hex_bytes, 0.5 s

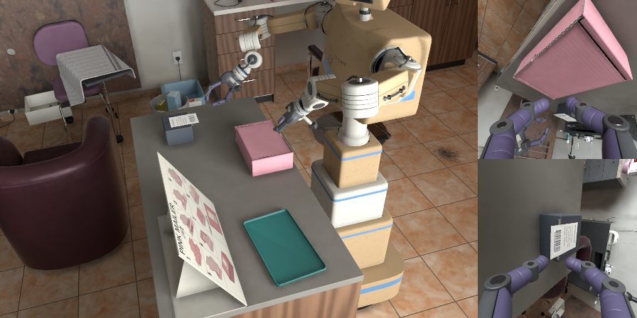R -160 899 1575, -75 63 -20, -61 -78 -16, 22, tips 0 -20 146, 0 19 146. L 96 877 1341, -47 74 48, -50 23 -84, 20, tips 0 18 146, 0 -18 146. Base. Camera 1924, -3 61 79, 100 5 0

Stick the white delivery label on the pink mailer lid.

80E6FE9FD4BF7F0810D448008008008008008007FC7F8805800800800D72800800800800800800800800800
